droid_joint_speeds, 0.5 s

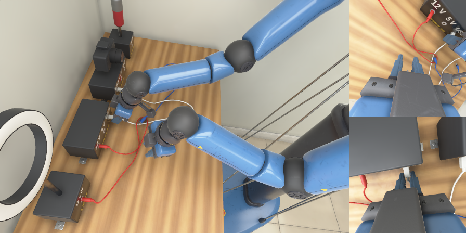R joints -22 32 54 -10 -65 25, 664 -13 42, 39 0 -92, 0 -100 0, 17. L joints -12 3 107 0 -89 34, 521 119 102, 35 -8 -93, 34 -92 20, 28. Torso joints 793. Base. Camera 482 405 731, -4 -56 -83, -99 -10 11

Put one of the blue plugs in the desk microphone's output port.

[0.00, -0.02, 0.08, 0.00, -0.06, -0.01, 0.70, 0.00, 0.00, 0.00, 0.00, 0.00, 0.00, 0.70, 0.000, -0.001, 0.000, 0.000]
